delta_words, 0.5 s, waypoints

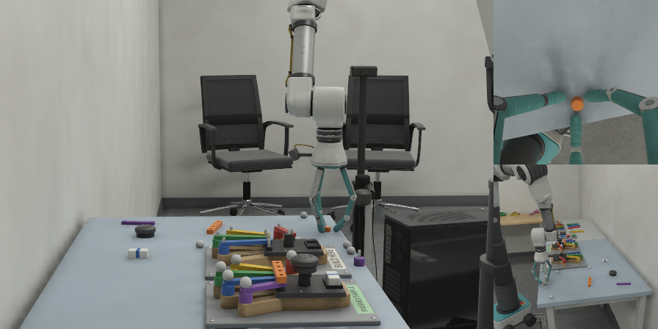R 191 445 1826, 0 100 0, 64 0 77, 28, tips 0 -20 199, 18 10 200, -17 10 200. Base. Camera 458, 0 16 99, 100 0 0

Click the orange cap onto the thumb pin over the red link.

R right 0 tipaway 0 close 17t500507499i492496499m508495499 B500500500
